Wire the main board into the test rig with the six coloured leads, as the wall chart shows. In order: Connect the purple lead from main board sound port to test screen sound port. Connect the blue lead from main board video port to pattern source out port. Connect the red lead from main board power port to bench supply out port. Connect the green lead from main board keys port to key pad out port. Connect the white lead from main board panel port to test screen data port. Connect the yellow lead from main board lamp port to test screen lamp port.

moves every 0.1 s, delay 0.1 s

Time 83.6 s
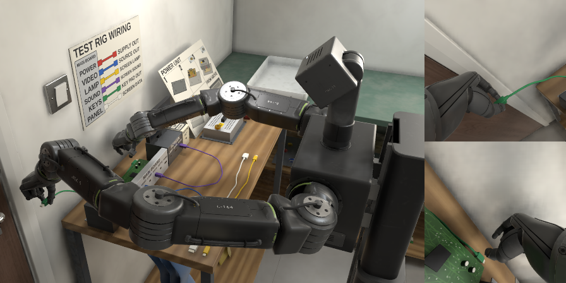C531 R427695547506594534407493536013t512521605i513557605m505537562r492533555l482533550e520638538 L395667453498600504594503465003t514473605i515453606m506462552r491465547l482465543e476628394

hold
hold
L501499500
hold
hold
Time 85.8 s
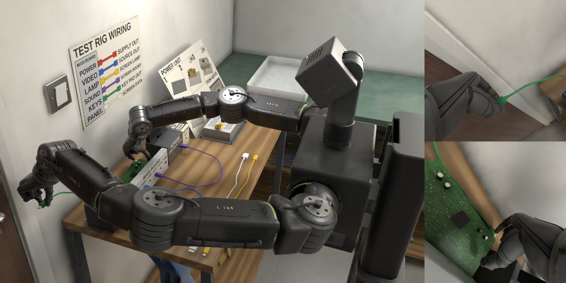C531 R439700548537590524410528535038t512505605i513574605m505537562r492533555l482533550e519642536 L394667451498600504594503465003t513473605i514453606m506462552r491464547l482465543e476628393

hold
hold
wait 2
R503499500
hold
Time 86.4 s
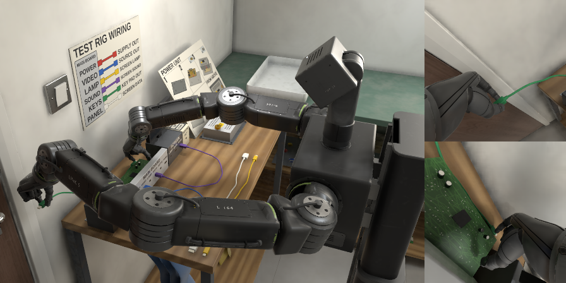C531 R440701548538589524411529535038t512505605i513574605m505537562r492533555l482533550e519642536 L394667451498600504594503465003t513473605i514453606m506462552r491464547l482465543e476628393

hold
hold
hold
R503502500
R503504499
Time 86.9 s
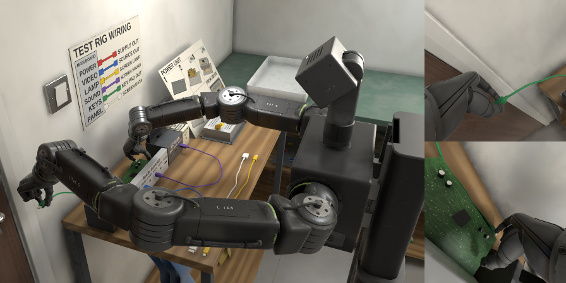C531 R440701548538589524411529535038t512505605i513574605m505537562r492533555l482533550e519642536 L394667451498600504594503465003t513473605i514453606m506462552r491464547l482465543e476628393

R504507499
R504508498
R505508499
R505506499
